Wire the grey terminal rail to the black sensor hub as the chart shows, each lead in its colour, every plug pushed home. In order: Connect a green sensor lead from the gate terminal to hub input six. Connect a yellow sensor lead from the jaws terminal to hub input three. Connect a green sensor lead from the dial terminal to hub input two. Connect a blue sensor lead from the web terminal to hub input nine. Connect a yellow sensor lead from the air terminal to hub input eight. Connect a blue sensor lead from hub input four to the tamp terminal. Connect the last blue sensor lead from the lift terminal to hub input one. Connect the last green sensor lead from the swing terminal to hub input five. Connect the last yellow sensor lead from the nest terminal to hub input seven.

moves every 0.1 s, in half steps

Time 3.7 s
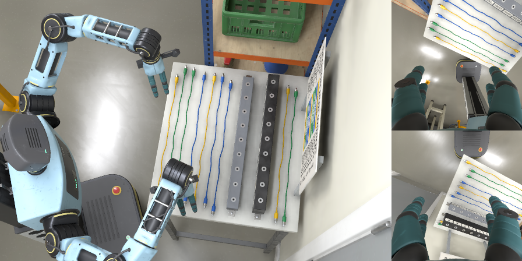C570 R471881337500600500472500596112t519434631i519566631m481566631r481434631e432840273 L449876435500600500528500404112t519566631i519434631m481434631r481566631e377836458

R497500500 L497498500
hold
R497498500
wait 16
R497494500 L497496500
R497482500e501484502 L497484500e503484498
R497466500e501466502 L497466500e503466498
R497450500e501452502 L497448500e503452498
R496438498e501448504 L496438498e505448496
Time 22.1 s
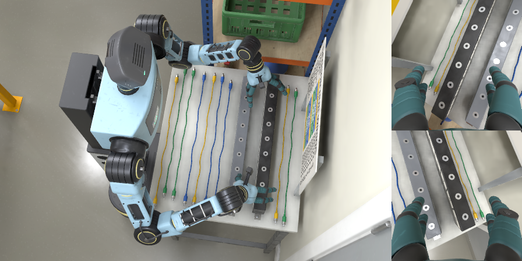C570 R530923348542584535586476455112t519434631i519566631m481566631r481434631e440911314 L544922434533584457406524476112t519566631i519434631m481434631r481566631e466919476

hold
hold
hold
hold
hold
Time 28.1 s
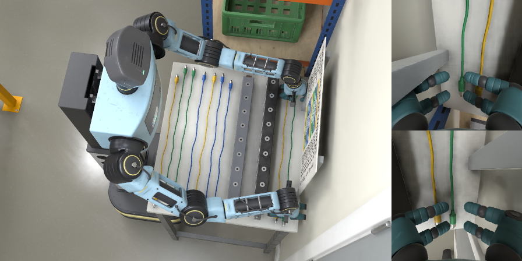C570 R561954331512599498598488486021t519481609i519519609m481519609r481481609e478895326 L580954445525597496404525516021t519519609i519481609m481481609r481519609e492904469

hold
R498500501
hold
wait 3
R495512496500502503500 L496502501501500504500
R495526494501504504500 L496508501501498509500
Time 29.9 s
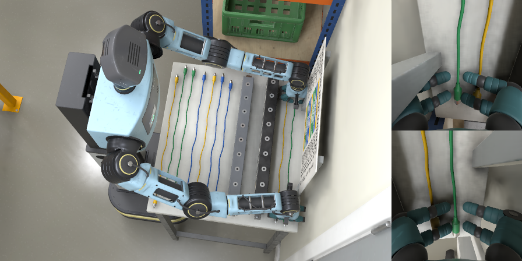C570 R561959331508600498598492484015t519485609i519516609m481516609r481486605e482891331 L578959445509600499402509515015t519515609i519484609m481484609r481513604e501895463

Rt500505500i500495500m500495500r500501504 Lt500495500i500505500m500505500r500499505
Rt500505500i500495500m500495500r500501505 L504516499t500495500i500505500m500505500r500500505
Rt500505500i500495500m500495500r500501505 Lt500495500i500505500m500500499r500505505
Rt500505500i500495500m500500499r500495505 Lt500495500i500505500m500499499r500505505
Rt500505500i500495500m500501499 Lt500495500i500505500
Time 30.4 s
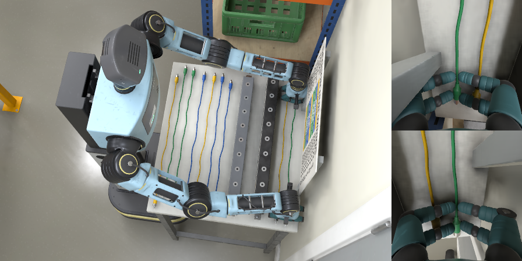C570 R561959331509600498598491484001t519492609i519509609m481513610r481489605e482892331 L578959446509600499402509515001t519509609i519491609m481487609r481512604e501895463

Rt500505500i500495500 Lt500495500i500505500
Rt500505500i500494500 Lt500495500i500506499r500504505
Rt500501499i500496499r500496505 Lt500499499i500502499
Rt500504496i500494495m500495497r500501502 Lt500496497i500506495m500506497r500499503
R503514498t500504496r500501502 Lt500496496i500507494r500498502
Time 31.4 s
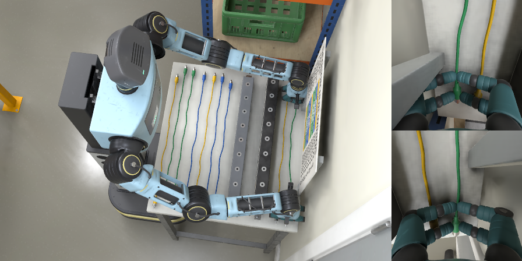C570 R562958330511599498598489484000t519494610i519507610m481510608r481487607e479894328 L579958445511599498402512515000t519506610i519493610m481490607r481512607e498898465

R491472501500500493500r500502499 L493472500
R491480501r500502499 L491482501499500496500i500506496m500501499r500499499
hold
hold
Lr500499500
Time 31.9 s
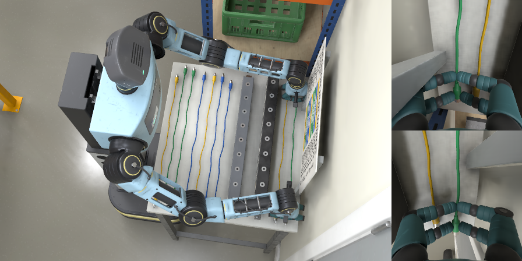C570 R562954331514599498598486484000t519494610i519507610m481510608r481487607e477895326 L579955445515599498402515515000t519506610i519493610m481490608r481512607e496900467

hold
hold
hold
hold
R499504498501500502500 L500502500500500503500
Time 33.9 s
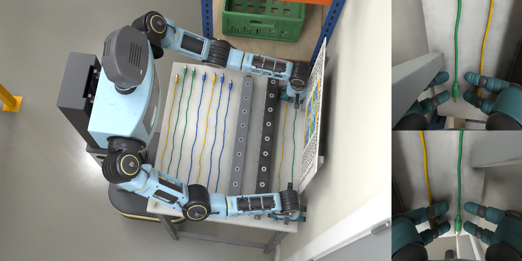C570 R561958330510600498598490484021t519481609i519518609m481519609r481482609e481893330 L579958445510599498402510515022t519519609i519481609m481482609r481518609e500896464

R503512500 L501514502
R503514500 L501516502r500501501
R503516500r500498502 L501518502
R503518500 L502520499r500502503
R503518500r500497504 L502520499r500503504
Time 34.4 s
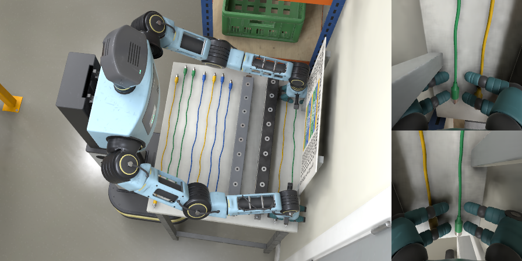C570 R561959330509600498598491483021t519481609i519518609m481519609r481483606e482892331 L579959445510600498402510515022t519519609i519481609m481482609r481516605e501895463

Rt500505500i500495500m500495500r500501504 Lt500495500i500505500m500505499r500499504
Rr500501504 Lm500505500
Ri500495500r500501504 Lt500495500m500505500r500499504
Rt500505500i500495500m500495500r500501504 Lt500495500i500505500m500505500r500499504
Rt500505500i500495500m500495500r500501504 Lt500495500i500505500m500505500
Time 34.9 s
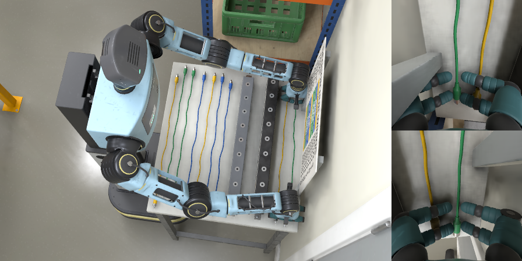C570 R561959331509600498598491484010t519487609i519513609m481514609r481488604e482892331 L578959445509600499402509515011t519513609i519486609m481487609r481512604e501895463

Rt500505500i500495500m500501500r500496505 Lt500495500i500505500m500501500r500502505
Rt500505500i500495500m500501500 Lt500495500i500505500m500499500r500505505
Rt500505500i500495500 Lt500495500i500505500
Rt500505500i500495500 Lt500495500i500505500
Rt500505500i500495500 Lt500495500i500505500
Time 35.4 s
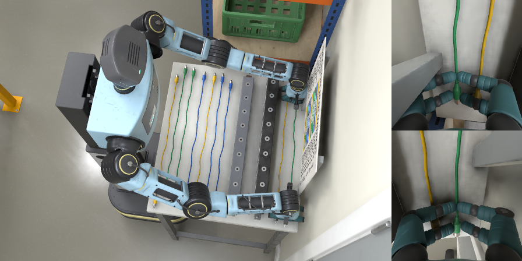C570 R561959330509600498598491484000t519493610i519508610m481514609r481488605e482892331 L579959445510600499402510515000t519507610i519492610m481487609r481512604e501895463

Rt500506500i500496499 Lt500494500i500506500
Rt500504497i500494495m500495497r500500502 Lt500496497i500506496m500506497r500500503
R504516499m500494497r500501502 L504516499t500496496i500507494m500507496r500498502
R504510499500500497500i500493495r500502502 L504510499i500507495m500506497
R503500500499500496500 L503502500498500497500
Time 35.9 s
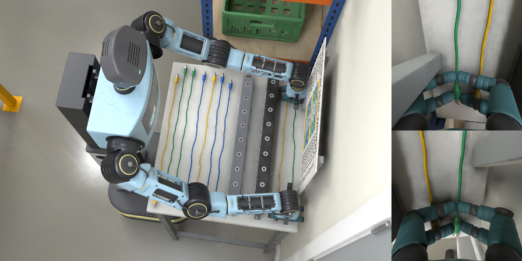C570 R561959330509600498598491484000t519494610i519508610m481512608r481489604e482892331 L579959445509600498402510516000t519506610i519492610m481489608r481512604e501895463

R503490500500500493500 L502492499498500494500i500507495
R501482502500500493500t500504497 L502482499497500492500t500495496m500505497r500498501
R497474502500500493500 L497474500499500491500
R492474503500500493500 L493472500t500496497i500506496m500503499r500498500
R493480500i500493495r500501499 L491482501499500496500t500495496i500507495m500503498
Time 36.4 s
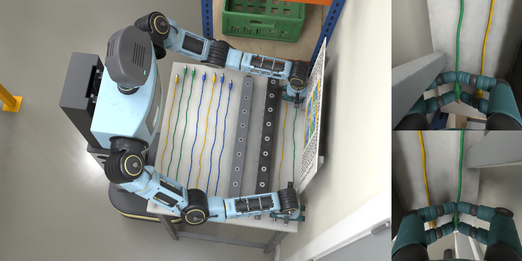C570 R562956331514599497598486484000t519494610i519508610m481508607r481490607e477896327 L579956445514599498402514516000t519506610i519492610m481491608r481513607e497900466

Rt500505497i500492495m500498500r500502499 Lr500497499
R498498501m500498499 Lt500494496i500508494m500504497r500496498
Rt500505496i500491494m500498499r500502499 Lt500496497i500506496m500502499r500498499
Rt500506495i500490493m500498498r500503498
Ri500489492m500497498
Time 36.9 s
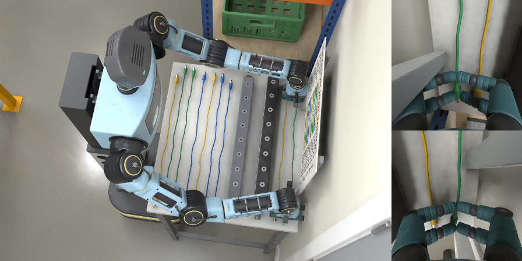C570 R562955331515599497598485484000t519494610i519507610m481507606r481492606e477896326 L579955445514599497402515516000t519506610i519492610m481491608r481513608e497900466

Rt500507495r500503498
Rt500508494i500488491m500497498 Lt500495497m500503498
Rm500497498r500503498 Lt500495496i500507495r500497498
Rm500496498r500504498 Lm500504497
Rt500509493i500487490m500496497r500504497 L497498500t500494496i500508494m500505497r500496498
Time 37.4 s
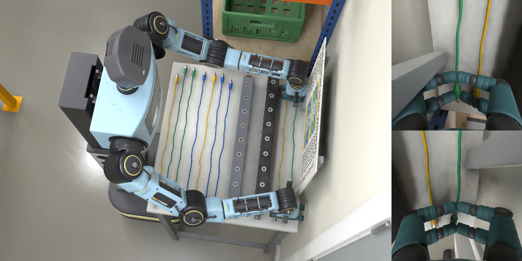C570 R562955331515599497598485484000t519494610i519507610m481505605r481493605e477896326 L579955445514599497402515516000t519506610i519493610m481491608r481513608e496900467

Ri500486489m500496497r500505497
Rt500510493m500495497 Lt500496497i500506496m500502499r500498499
Rt500510492i500485488m500495496r500506496
R499500508i500484487m500494496 L500500510
R500502520501500502500t500511491m500493495r500507495 L503502520
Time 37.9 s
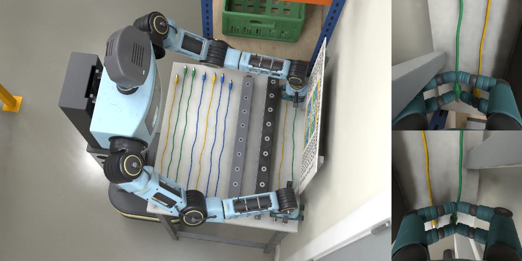C570 R562955331515599497598485484000t519495610i519507610m481505605r481494605e477896326 L579955445514599497402515516000t519506610i519492610m481491608r481513608e497900467

R501504529i500483486 L504504529500498503500
R502504533501498504500i500483485m500493494r500507494 L505508534501498504500
R501506532i500482485m500492494r500508494 L505508531
R500508527501498504500t500512490i500482484r500508493 L502510526502500503500
R500508520i500481483m500491493r500509493 L500510520
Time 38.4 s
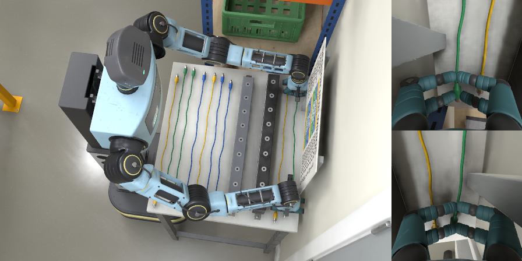C570 R563956338512599498598488484000t519495610i519507610m481504605r481494605e480895331 L581957452512599498402512515000t519506610i519492610m481491608r481513608e498898468

R499508516500500503500t500513489 L498510514501500504500
R497506510501500502500t500508492i500486487m500495496r500506496 L499506508t500499498i500503497m500500499r500499500
Rt500498497i500498495m500504501r500497501 Lt500506499i500496498m500496500r500503500
Rt500489499i500509498m500512504r500489504 Lt500512499i500490499m500492501r500505501
Rt500487500i500512499m500513504r500488505 Lt500512500i500489499m500492501r500506501
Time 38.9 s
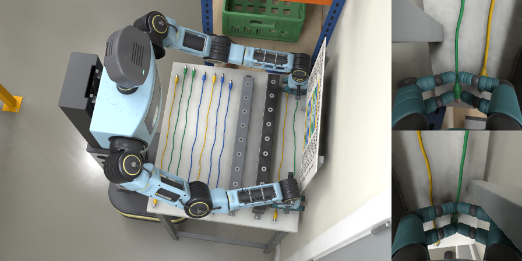C570 R563958340511599499598489485000t519492608i519507608m481508606r481492604e481894333 L581958454510599498402510515005t519511609i519489609m481487608r481515608e500896468

R497500500t500489501i500512501r500488505 Lt500508500i500492500r500504501
Rr500489505
Rt500499500i500503500r500490505
R499504498500500500500r500492505 L499500498
Rr500499501
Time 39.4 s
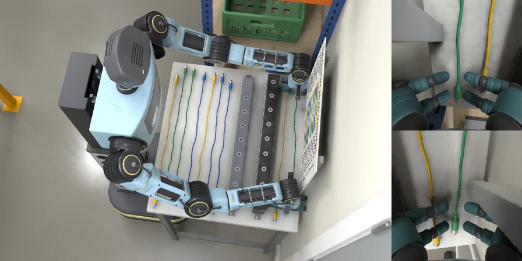C570 R563958340510599499598489485021t519481609i519519609m481518609r481479610e481894333 L581959454510599498402510515021t519519609i519482609m481482609r481518609e500896468

Rr500502499
Rr500504499
Rr500503499
hold
hold
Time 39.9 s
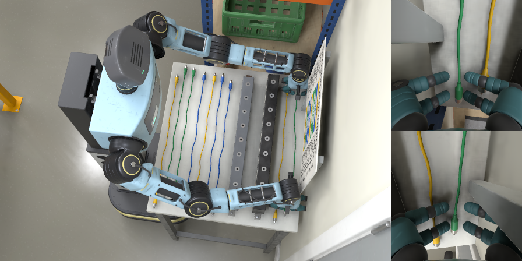C570 R563958340510599498598489485021t519482609i519519609m481518609r481481609e481894333 L581959454510599498402510515021t519519609i519481609m481482609r481518609e500896468

R497504500 L498504497
R496512501500500503500 L496510495501500502500
R496518501 L496516495
R497518500500502503500 L496518495
R499516498 L498518497
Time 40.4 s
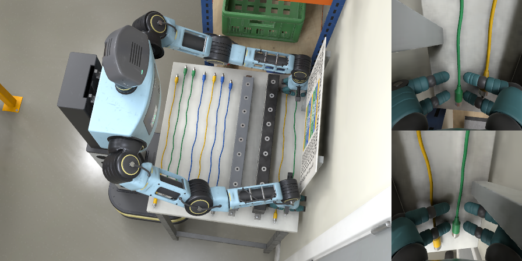C570 R562960340509600498598491484020t519483608i519519609m481518609r481483608e482893334 L580959453509600498402509515019t519517607i519481609m481482609r481518608e501894467

Rt500499501r500499501 Lt500502503
Rt500498502r500498502
R502512499500500500500 L497516500t500504504
Rt500497503r500497503
Lt500505505r500502502
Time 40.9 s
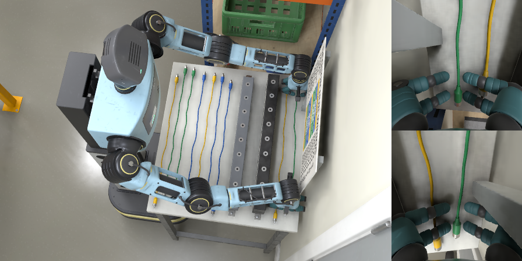C570 R562960340509600498598491484020t519483607i519519609m481518609r481483607e483892335 L580959453508600498401508515018t519516607i519481609m481482609r481518608e502893466

Rt500497504r500497504
Rt500496504r500496504 Lt500506505
Rt500496505r500496505
Rr500495505 Lt500506505
R502510499500500500500t500495505 L499516498t500507505
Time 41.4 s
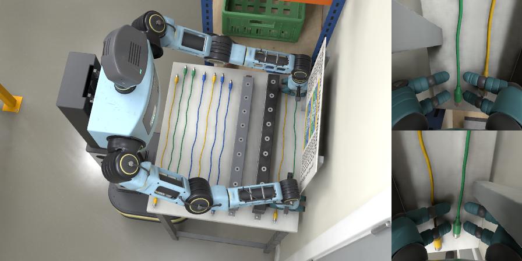C570 R562960340508600499598492484019t519484608i519519609m481518609r481484608e483892335 L580959453508600498401508515019t519517609i519481609m481482609r481518609e502893466

R502508499t500494505r500494505 L499514498502500499500
R502506499 L499512498r500502501
Rt500498504i500498500m500498500r500498504 L499514498t500502503i500502500m500503500r500498501
Rt500503502i500495500m500495500r500503502 Lt500495500i500505500m500505500r500495500
R503508500500500500500t500504501r500504501 Lm500505500
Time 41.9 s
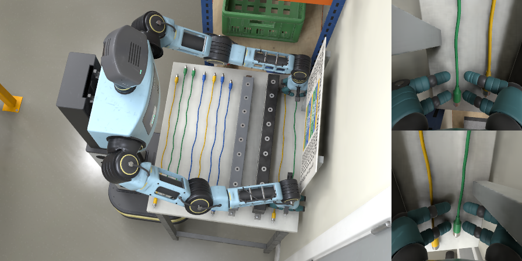C570 R562959340508600499598492484016t518485610i519516609m481516609r481484610e483893335 L580959453508600498401508515016t519517609i519484609m481484609r481516609e502894466

Rt500506499i500495500m500495500r500505499 Lt499495500i500505500m500505500r500494500
Rt500505500i500495500m500495500r500505500 Lt499495500i500505500m500505500r500495500
Rt500505500i500495500m500501500r500500501 Lt500495501i500505500m500501500r500500501
Rt500505500i500495500m500501500r500499500 Lt500496501i500505500
Rt500505500i500495500 Lt500496501i500505500m500500499r500502501
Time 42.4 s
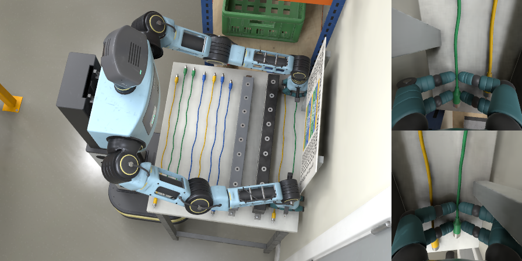C570 R562960340508600499598492484001t518493609i519510609m481514609r481487608e483892335 L580960452509600499402509515002t519509609i519491609m481487610r481513608e501894466

Rt500505500i500495500 Lt500496500i500505500
Rt500505500i500495500 Lt500496501i500505500
Rt500501500i500498499m500498499r500501500 L501508502501500502500t500499501i500503500
Rt500506494i500488490m500487491r500511493 Lt500496497i500507495m500508495r500493497
Rt500512488i500480481m500480482r500519484 L500510500t500491491i500516485m500517487r500484488
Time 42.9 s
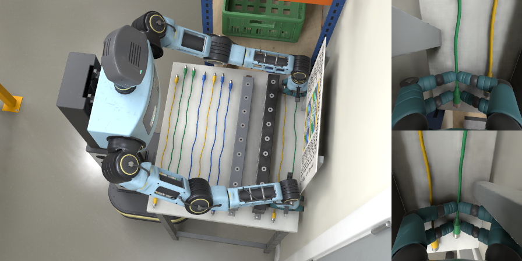C570 R562960340508600499598492484000t518495608i519508609m481512608r481488608e483893335 L580960453508600499401508515000t518506609i519493609m481488609r481512608e501894466

Rt500514485i500477475m500478478r500522479 Lt500486486i500522476m500522478r500478479
Rt500513487i500479478m500479480r500521481 Lm500521479
R502500499499500498500r500520481 L503500500500500500500i500520479r500480481
R500492500 L502492499500500497500r500480482
R500482500499500496500 L500482500499500496500
